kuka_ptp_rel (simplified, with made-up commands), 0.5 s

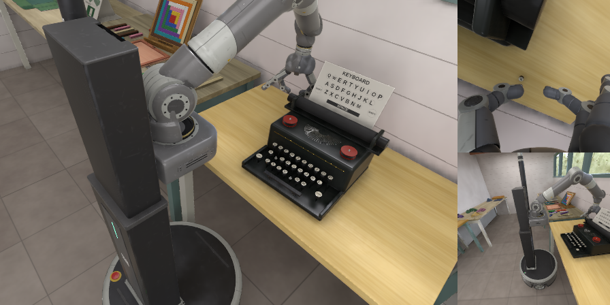R joints 17 50 32 84 -49 66 -109, 687 41 128, -1 -2 -100, -43 90 -1, 34, tips 0 -30 158, 30 124 157, 0 28 160, -30 119 162. Torso joints 773. Base. Camera -283 -576 784, 52 53 -67, 74 -67 5

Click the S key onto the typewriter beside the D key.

PTP_REL {A1 -4.71, A2 16.37, A3 -4.09, A4 -21.74, A5 -1.71, A6 11.43, A7 -11.11}
GRIP(34.0)
